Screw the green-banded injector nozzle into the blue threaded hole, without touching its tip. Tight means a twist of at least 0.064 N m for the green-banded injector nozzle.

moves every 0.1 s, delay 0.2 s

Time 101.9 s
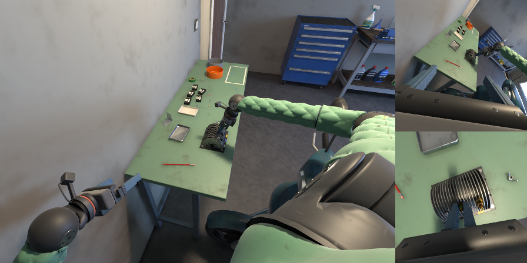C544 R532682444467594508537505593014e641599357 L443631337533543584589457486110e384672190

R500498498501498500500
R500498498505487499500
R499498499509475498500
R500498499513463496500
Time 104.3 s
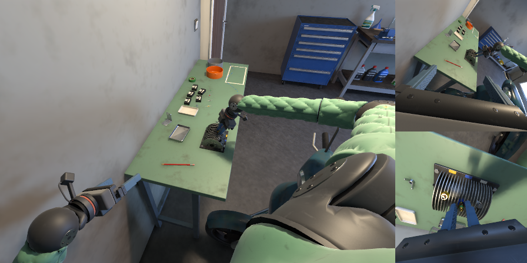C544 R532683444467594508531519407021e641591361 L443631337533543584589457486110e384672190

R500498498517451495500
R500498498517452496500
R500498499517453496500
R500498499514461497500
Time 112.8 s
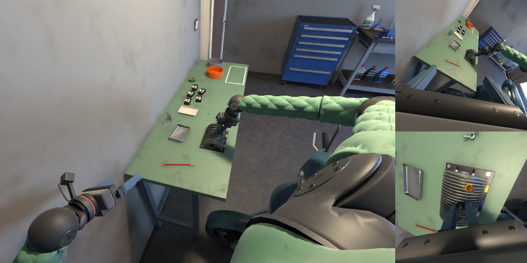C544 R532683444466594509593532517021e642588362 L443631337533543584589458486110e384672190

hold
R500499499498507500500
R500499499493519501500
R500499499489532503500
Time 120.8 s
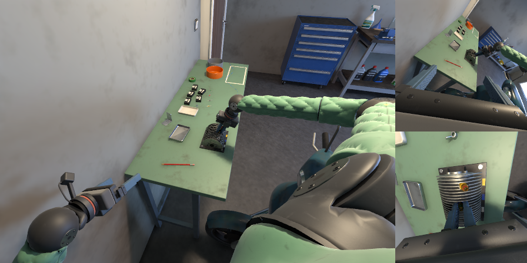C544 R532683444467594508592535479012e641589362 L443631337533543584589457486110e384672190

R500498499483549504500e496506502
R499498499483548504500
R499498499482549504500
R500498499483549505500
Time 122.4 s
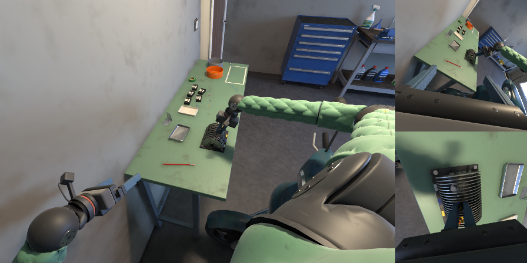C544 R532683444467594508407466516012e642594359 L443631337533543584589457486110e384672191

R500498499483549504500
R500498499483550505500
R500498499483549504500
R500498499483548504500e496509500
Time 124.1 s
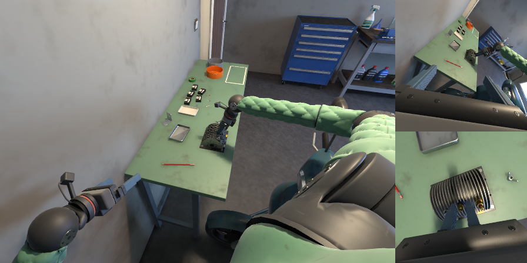C544 R532683444467594508537505593021e641598358 L443631337533543584589457486110e384672190

R500498498509476498500
R500497498512465497500
R500498498515457496500
R500498499517454496500
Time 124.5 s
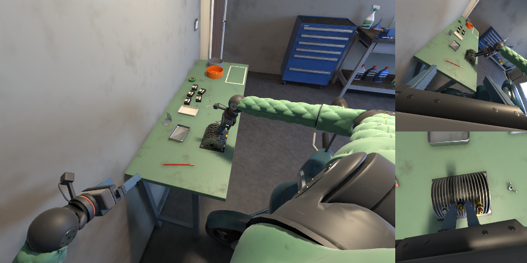C544 R532683444467594509512495599021e641598358 L443631337533543584589458486110e384672190

R500498499517454496500
R500497499517453496500
R500498498516453495500
R500498498516454495500
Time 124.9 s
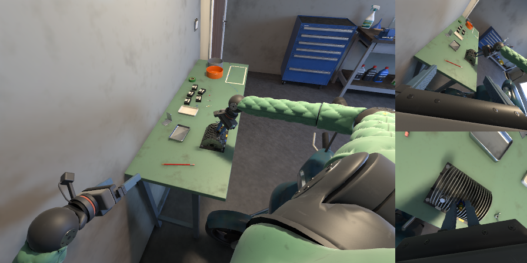C544 R532683444466594509446473580021e641596358 L443631337533543584589457486110e384672190

R500498499516454496500
R500498499517454496500
R500498499516455496500
R500497498516455496500
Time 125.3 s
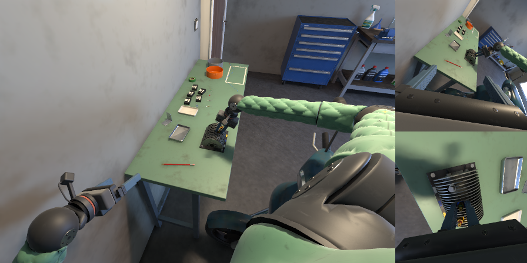C544 R532683444467594509407466516021e641594359 L443631337533543584589457486110e384672190

R500497498516454496500
R500498498517453496500
R500499499517453496500
R500498499517453495500e496500504
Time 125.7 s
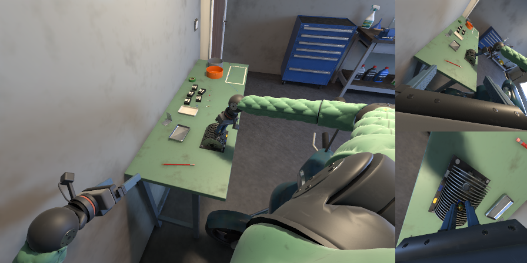C544 R532682444467594509415474454021e641593360 L443631337533543584589458486110e384672190

R500497499517454495500
R500497499516453496500
R500498498516454496500
R500498498517453496500
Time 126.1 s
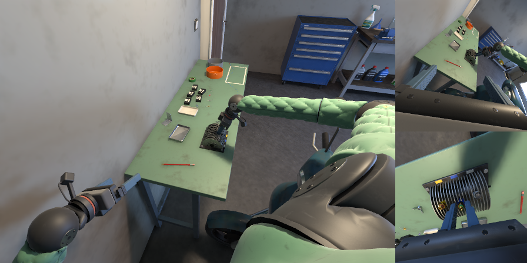C544 R532683444467594509467498406021e641591361 L443631337533543584589458486110e384672190

R500498499516456496500
R500498499513463497500
R500498498509475498500
R500498498505486498500
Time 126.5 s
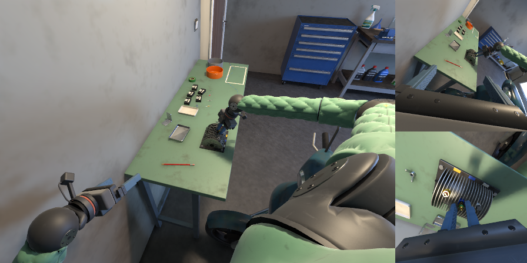C544 R532683444467594509542523412021e641590361 L443631337533543584589458486110e384672190

R500498499502495499500
hold
hold
R500498498500501500479
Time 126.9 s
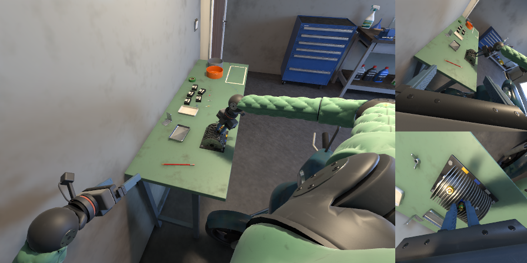C544 R532683444467594508558527423021e641590361 L443631337533543584589457486110e384672190

hold
hold
hold
R500498499500502500500
R500498499496512501500
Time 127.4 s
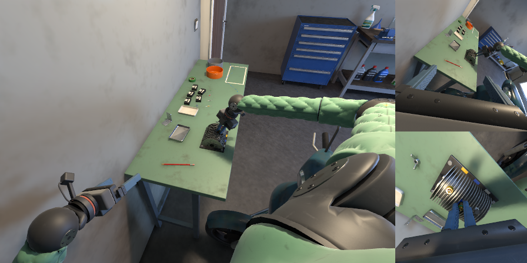C544 R532683444467594508557527423012e641590361 L443631337533543584589458486110e384672190

R500498499491525503500
R500498499487537504500
R500498499484546504500
R500498499483549504500
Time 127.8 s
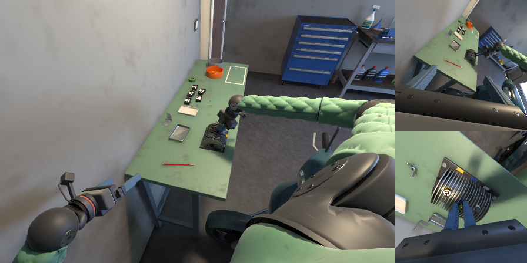C544 R532683444467594508540522411012e641590361 L443631337533543584589457486110e384672190

R500498499482550504500
R500498499483550504500
R500498499483550504500
R500498499483550505500
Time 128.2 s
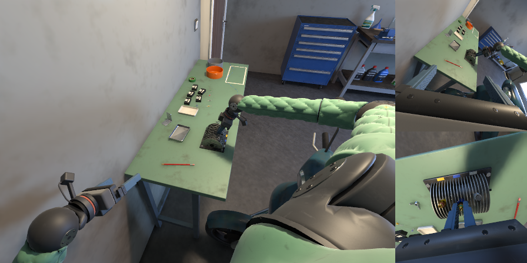C544 R532683444467594508469497405012e641591361 L443631337533543584589458486110e384672190

R500498499482550505500e496507501
R500498499482550505500
R499498499482551504500
R500498499483550504500
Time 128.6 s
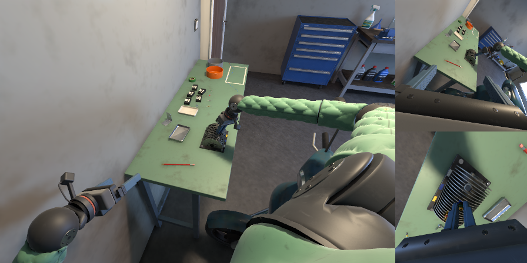C544 R532683444467594509419476447012e641592360 L443631337533543584589457486110e384672190

R500498499483551505500
R500498499483551505500
R500498499483550504500
R499498499483549504500
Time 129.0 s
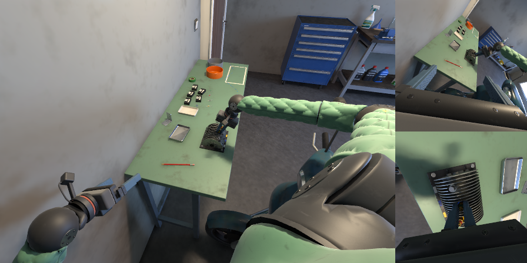C544 R532683444467594508413466535012e642594359 L443631337533543584589457486110e384672190

R499498499483550505500
R500498499483550505500e496508500
R500498499483549504500
R500498499486540504500
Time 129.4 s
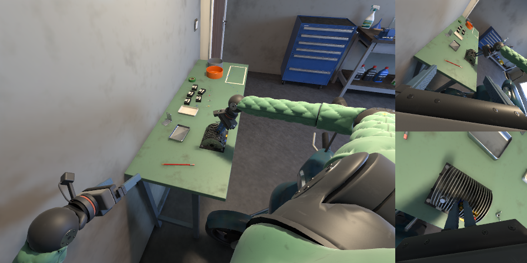C544 R532683444467594509465479592012e641596358 L443631337533543584589458486110e384672190

R500498499490529503500
R500498499495516501500
hold
hold
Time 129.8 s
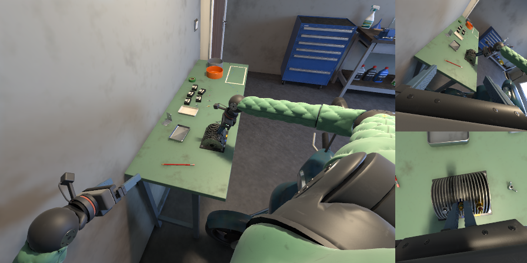C544 R532683444466594508520498598013e641598358 L443631337533543584589457486110e384672190

hold
R500498499500500500517
hold
hold
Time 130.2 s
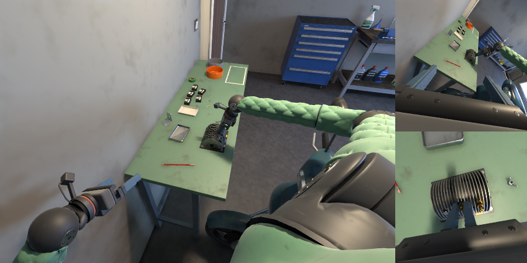C544 R532683444467594509528501596013e641598358 L443631337533543584589457486110e384672190

hold
R501495497
R503489497
R506481497
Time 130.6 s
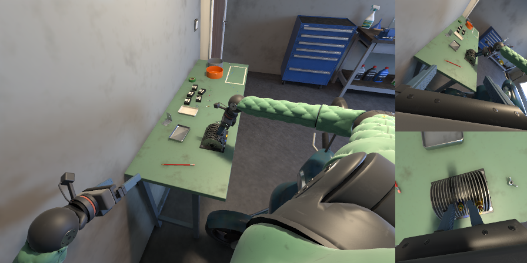C544 R532683444467594508529501596030e641598358 L443631337533543584589457486110e384672190

R508474497
R509469496
R509466496
R508466496
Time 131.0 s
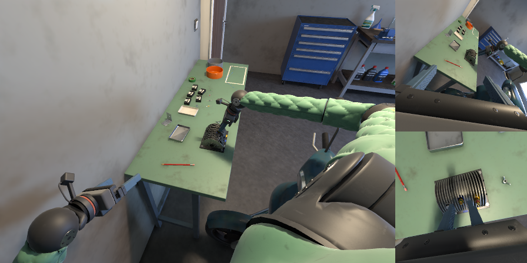C544 R535674443467594509529501596030e644591357 L443631337533543584589457486110e384672190

R507468497
R505474497
R504479498
R502486498
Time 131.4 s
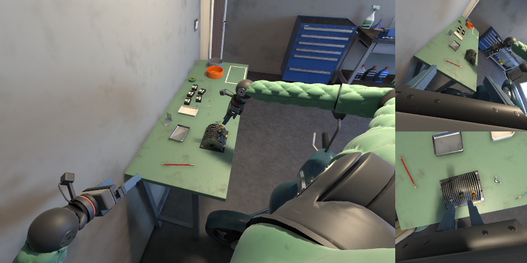C544 R538662443467594509528501596030e648578358 L443631337533543584589457486110e384672190

R501494498
hold
hold
R500498498
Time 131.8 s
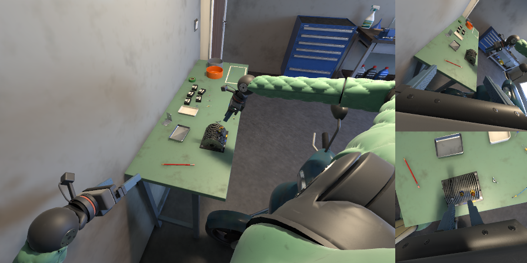C544 R539657443467594509528501596030e650572358 L443631337533543584589457486110e384672190

hold
hold
hold
hold
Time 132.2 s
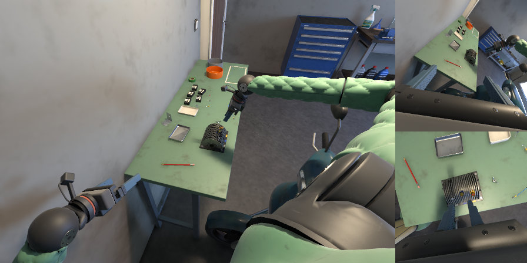C544 R539657442467594508528501596030e650572357 L443631337533543584589458486110e384672190

hold
hold
hold
hold
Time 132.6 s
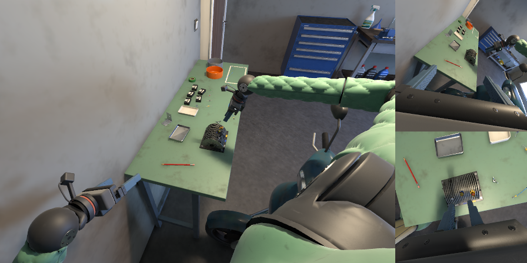C544 R539657442467594508528501596030e650572358 L443631337533543584589457486110e384672190

done
